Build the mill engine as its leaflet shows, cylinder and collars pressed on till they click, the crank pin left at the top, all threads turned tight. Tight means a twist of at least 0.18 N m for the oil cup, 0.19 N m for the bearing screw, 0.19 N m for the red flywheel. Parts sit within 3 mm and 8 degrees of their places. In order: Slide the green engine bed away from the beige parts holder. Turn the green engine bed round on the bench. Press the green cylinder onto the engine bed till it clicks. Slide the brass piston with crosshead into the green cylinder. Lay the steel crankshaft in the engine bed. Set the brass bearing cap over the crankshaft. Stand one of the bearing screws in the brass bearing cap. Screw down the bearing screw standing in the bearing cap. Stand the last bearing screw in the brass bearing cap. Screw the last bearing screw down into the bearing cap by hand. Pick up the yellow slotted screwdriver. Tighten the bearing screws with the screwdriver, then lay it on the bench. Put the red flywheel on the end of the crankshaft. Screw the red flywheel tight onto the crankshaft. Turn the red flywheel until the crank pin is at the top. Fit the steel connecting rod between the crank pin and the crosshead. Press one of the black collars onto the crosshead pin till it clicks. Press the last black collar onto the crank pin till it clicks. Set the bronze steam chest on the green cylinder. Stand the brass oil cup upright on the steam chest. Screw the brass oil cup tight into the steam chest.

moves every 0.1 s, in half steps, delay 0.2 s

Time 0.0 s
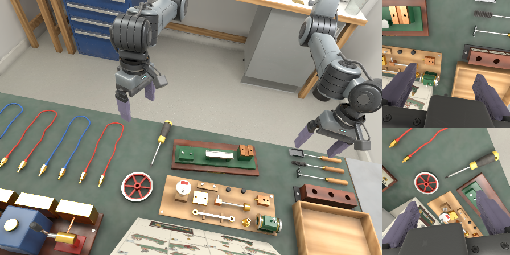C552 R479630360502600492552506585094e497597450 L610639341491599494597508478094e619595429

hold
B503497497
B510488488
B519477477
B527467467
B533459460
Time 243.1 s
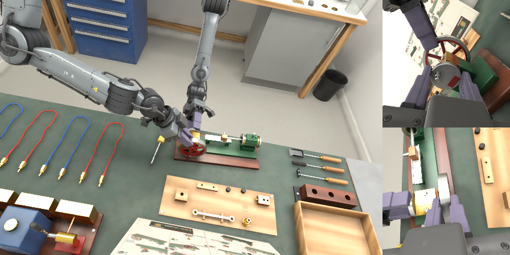C552 R523667360560580497494500400016e405603382 L525677376493500400470595502047e538604484

R527520500501502514500
hold
hold
hold
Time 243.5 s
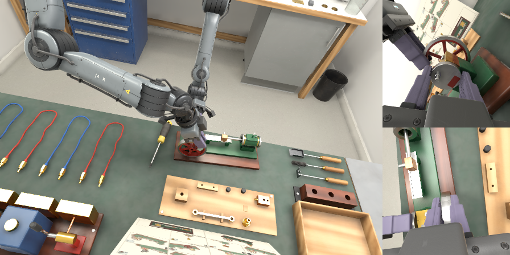C552 R532669359547588498494500400016e424601378 L525677376493500400470595502047e538604483

R502500500
hold
hold
R487494499498500492500
R457478502498500476500e410506510
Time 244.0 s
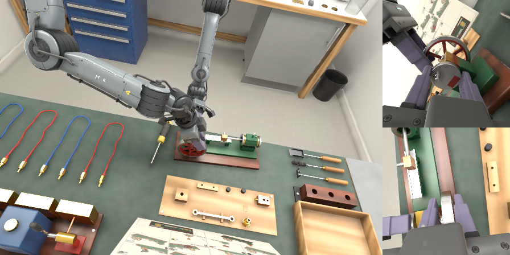C552 R532670359547588497494500400027e424601378 L525677376493500400470595502047e538604484

R428480507497500464500
R420508509497500455500
R434540508496500451486
R460566504496500451500
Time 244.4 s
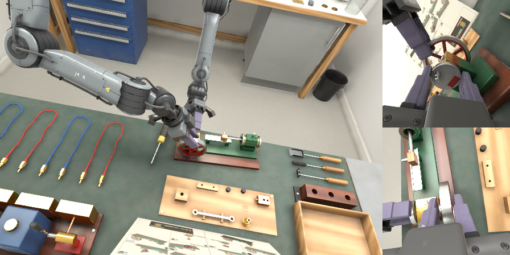C552 R523667360560580496493500400027e408603381 L525677376493500400470595502047e538604484

R482568500496500460500
R494540499497500478500
R499506502498500500500
R502470501501500520500
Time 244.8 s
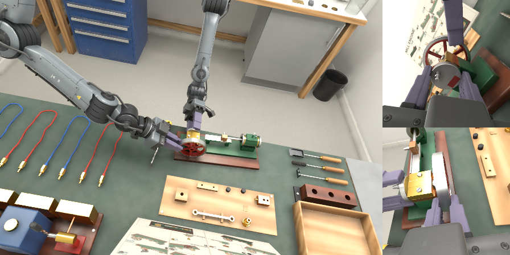C552 R514678360584555495494501400016e394606392 L525677376493500400470595502047e538604483

R510446500502500533496
R529440499502500534500
R547448497503498530500 L500502500
R563464495503498530500
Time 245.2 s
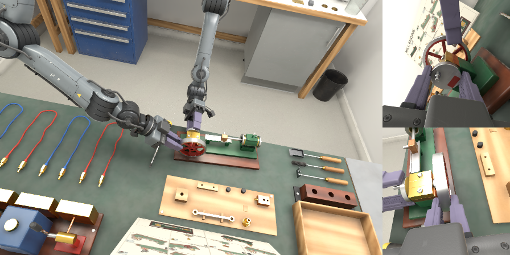C552 R514675361576565495493500400016e394605390 L525677376494500400470595502047e537604483

R571484495504500532500
R573510497503502530500
R555524497502502526511
R527522500
